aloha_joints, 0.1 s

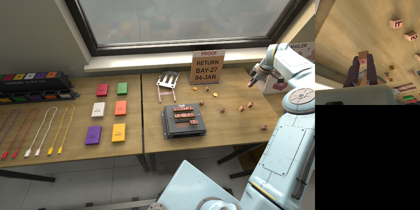R joints 1 63 35 47 -60 92 -107, 739 130 92, 1 0 -100, -97 -25 -1, 18. Torso joints 502. Base. Camera -3 229 629, 45 35 -82, 62 -78 0
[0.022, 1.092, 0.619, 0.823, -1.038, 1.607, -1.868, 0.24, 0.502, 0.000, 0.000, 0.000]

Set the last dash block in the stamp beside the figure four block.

[0.065, 0.960, 0.659, 1.052, -1.000, 1.528, -1.795, 0.17, 0.502, 0.000, 0.000, 0.000]
